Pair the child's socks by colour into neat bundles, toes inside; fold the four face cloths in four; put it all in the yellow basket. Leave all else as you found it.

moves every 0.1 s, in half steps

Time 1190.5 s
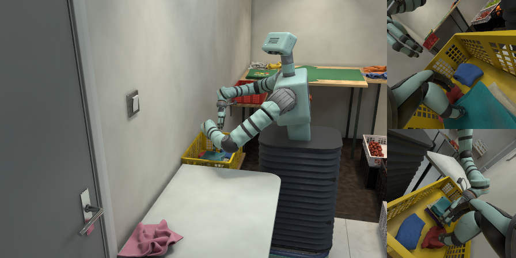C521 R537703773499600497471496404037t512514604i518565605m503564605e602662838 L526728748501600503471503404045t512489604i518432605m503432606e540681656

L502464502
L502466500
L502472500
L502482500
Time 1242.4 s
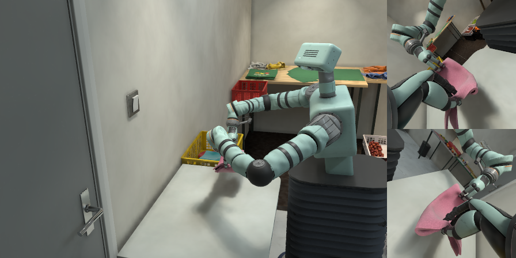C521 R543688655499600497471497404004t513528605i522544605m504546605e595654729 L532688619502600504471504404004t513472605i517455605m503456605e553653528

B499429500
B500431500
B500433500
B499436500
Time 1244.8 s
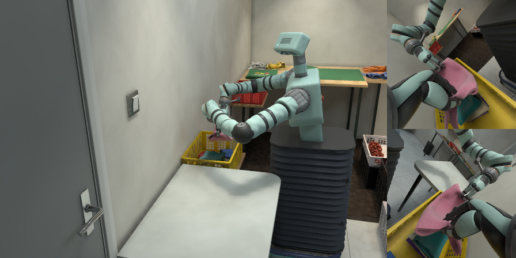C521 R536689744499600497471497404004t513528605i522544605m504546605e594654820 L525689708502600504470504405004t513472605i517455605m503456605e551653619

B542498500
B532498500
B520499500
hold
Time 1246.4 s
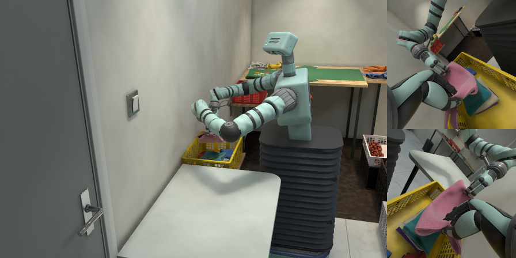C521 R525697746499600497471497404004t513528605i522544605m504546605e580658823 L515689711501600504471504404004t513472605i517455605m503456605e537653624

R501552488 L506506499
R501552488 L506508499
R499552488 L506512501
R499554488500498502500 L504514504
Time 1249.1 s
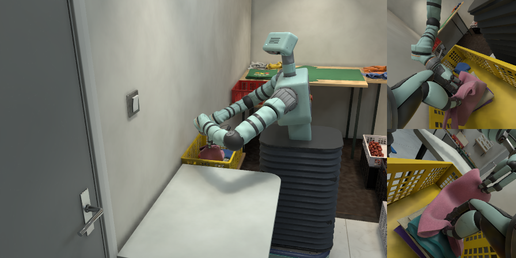C521 R524730737498600497472497404005t512528605i520546606m504547605e583678810 L517708713501600504471504404004t513472605i517455605m503456605e541664625

R503498508t500486500i499518500m500515500
R503498508t501484500i498518499m500514500
R503496508t500491500i499510500m500507500 L500496502
R503496508t500497500i499503500
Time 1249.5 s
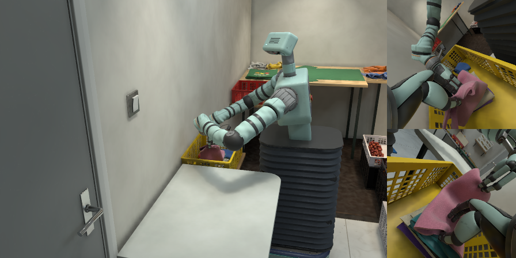C521 R524730739498600497472497404037t513514605i518565605m504564605e583677811 L517708713501600504471504404004t513472605i517455605m503456605e541664626

R503498508 L502498502
R503496506i500499500 L502498502
R503496506
R503496506 L500496504
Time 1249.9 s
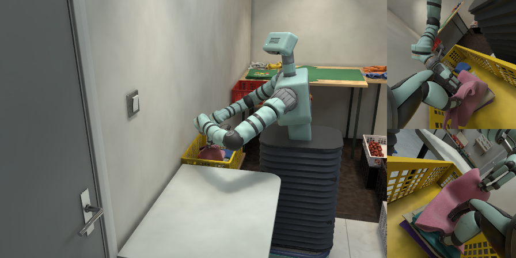C521 R524730740498600497472497404038t513514605i518564606m504564605e584677812 L517708713501600504471504404004t513472605i517455605m503456605e541664626

R503496506
R503498506 L502498502
hold
hold
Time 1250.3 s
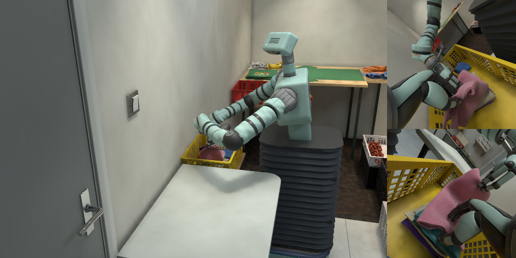C521 R525730741498600497472497404038t513514605i518564606m504564605e584677812 L516708714501600504471504404004t513472605i517455605m503456605e540664627

R502496500
R502494502
R505488508
R507482513
R508472519
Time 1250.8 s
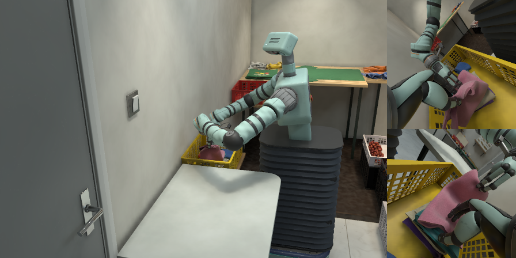C521 R525728743498600497471497404038t513514605i518564606m504564605e585676814 L516708714501600504471504404004t513472605i517455605m503456605e540664627

R508464521
R508458523
R508454523
R508450521
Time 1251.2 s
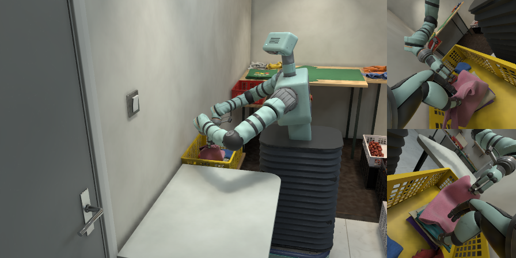C521 R527720747498600497472496404038t513514605i518564606m504564605e586672820 L517708714501600504471504404004t513472605i517455605m503456605e540664626

R508448517
R507450513
R505456512
R505462506
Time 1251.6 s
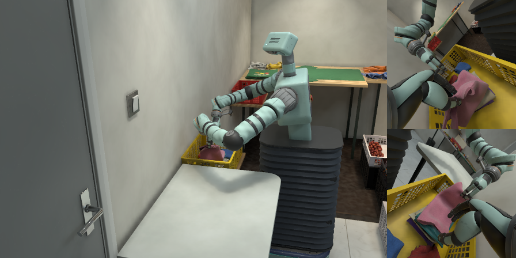C521 R528709751498600497472497404038t513514605i518564606m504564605e586666825 L517708714501600504471504404004t513472605i517455605m503456605e540664626

R504470504
R502482502
hold
hold
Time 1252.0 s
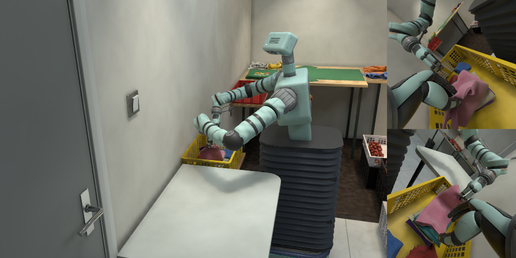C521 R528706751498600497472497404038t513514605i518564606m504564605e585663826 L517708714501600504471504404004t513472605i517455605m503456605e540664627

hold
R505494510 L505498508
R510490519 L506498515
R513488527 L509500525
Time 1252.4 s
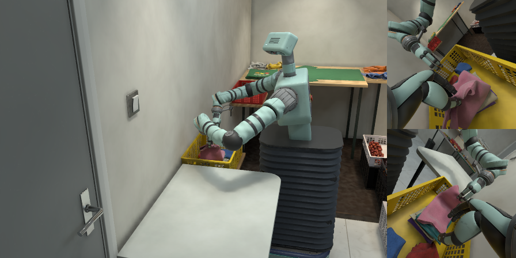C521 R529705754498600497472497404038t513514605i518564606m504564605e587663828 L517709716501600504471504404004t513472605i517455605m503456605e540665628

R516486533 L511506531
R516484535 L512510533
R518482534 L512512535
R518482534 L512518537
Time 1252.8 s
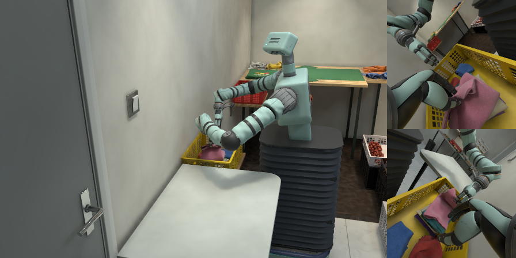C521 R532701762498600497472496404038t513514605i518564606m504564605e592660833 L519712724501600504471504404004t513472605i517455605m503456605e538667633

R515484531 L512524537
R513484529 L512528535
R515486525 L512530533
R514488523 L511530531
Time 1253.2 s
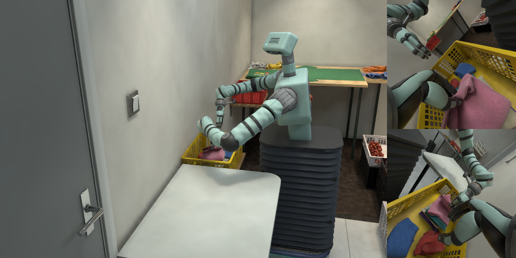C521 R535699768498600497472496404038t513514605i518564606m504564605e596657837 L521719732501600504471504404004t513472605i517455605m503456605e538672641

R512488521 L511530529
R510490515 L509528525
R507492513 L508526521
R507494509 L508522517
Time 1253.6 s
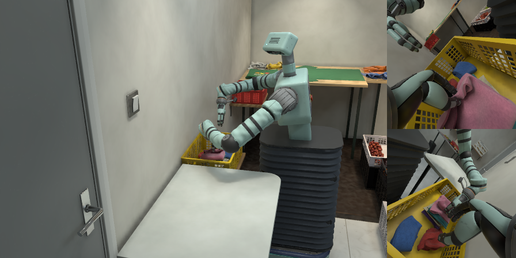C521 R537697772498600497472496404038t513514605i518564606m504564605e600655840 L523726737501600504471504404004t513472605i517455605m503456605e540677647

R505494506 L505516512
L505506506
R502496500
hold
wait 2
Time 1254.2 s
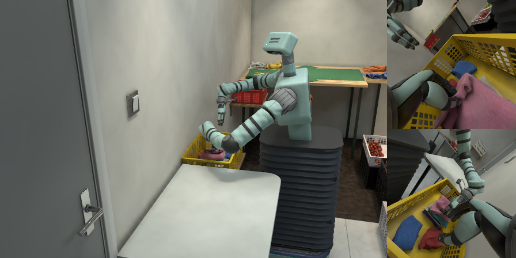C521 R537697772498600497472496404038t513514605i518564606m504564605e600655840 L523728739501600504471504404004t513472605i517455605m503456605e540678648

hold
hold
L502498498
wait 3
L500496502t502486494i500506497m501499499
Lt500503499i501490500m501486501
L502496502t500515500i501479500m501483501
